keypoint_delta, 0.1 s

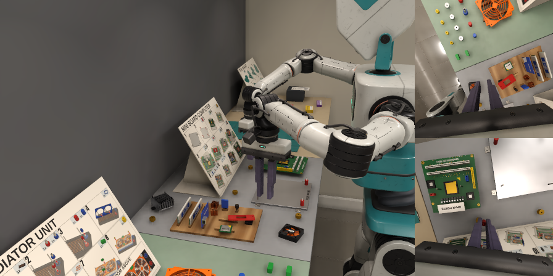R 160 649 1482, 0 100 1, -60 1 -80, 12. L 147 554 997, 0 100 0, -85 0 52, 20. Base. Camera 722, -1 36 93, 100 3 0

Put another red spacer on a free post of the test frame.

R499497449496500485502499511 L500500500 B500500500
